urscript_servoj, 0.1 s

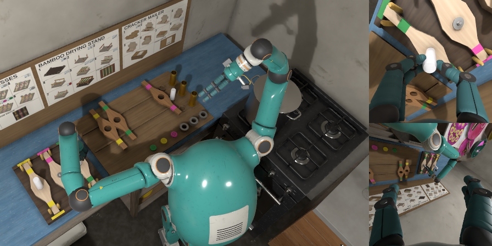R joints 169 53 -50 79 -37 93 154, 181 37 636, 0 67 -75, -64 58 51, 126, tips 0 -75 146, 12 74 147, -12 74 147. L joints 138 133 -112 112 -82 92 66, 316 543 120, 1 -3 -100, 48 88 -3, 18, tips 0 19 145, 12 -17 146, -12 -16 146. Torso joints 398. Base. Camera -487 497 1600, 48 -28 -83, -32 -94 13
servoj([2.9526, 0.9190, -0.8805, 1.3796, -0.6388, 1.6210, 2.6895]) # right
rq_move(0) # right
set_thumb([0.000, -0.075, 0.146]) # right
set_index([0.012, 0.074, 0.147]) # right
set_middle([-0.012, 0.074, 0.147]) # right
servoj([2.4027, 2.3289, -1.9523, 1.9495, -1.4326, 1.6005, 1.1565]) # left
rq_move(219) # left
set_thumb([0.000, 0.019, 0.145]) # left
set_index([0.012, -0.017, 0.146]) # left
set_middle([-0.012, -0.016, 0.146]) # left
set_torso([0.398])
set_base([0.000, 0.000, 0.0000])

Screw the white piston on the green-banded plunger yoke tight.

servoj([2.9522, 0.9199, -0.8802, 1.3817, -0.6384, 1.6200, 2.6906]) # right
servoj([2.4322, 2.3247, -1.9772, 1.9466, -1.4402, 1.6236, 0.6399]) # left
rq_move(249) # left
set_thumb([0.000, 0.002, 0.138]) # left
set_index([0.012, -0.005, 0.142]) # left
set_middle([-0.012, -0.004, 0.141]) # left
set_base([0.000, 0.000, -0.0002])
